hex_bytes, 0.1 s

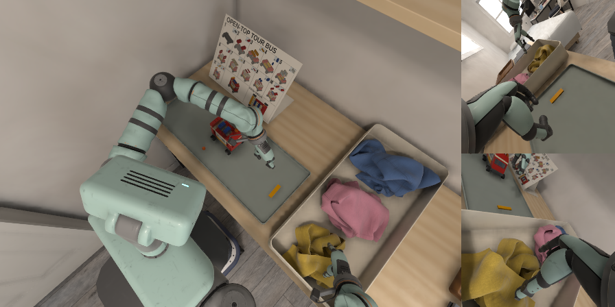R 269 763 -42, 0 100 0, 30 0 95, 53, tips 13 -5 105, 13 84 105, 5 36 62. L 89 764 287, 1 100 -1, -70 1 71, 15, tips 14 -20 91, 14 -59 92, 5 -36 62. Base. Camera 897, -4 92 39, 100 4 0

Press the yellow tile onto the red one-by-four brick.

7FC7FE8028008008005888008008008008008008008008008357108958077FE7E5D16800800800800800800800800800800800800
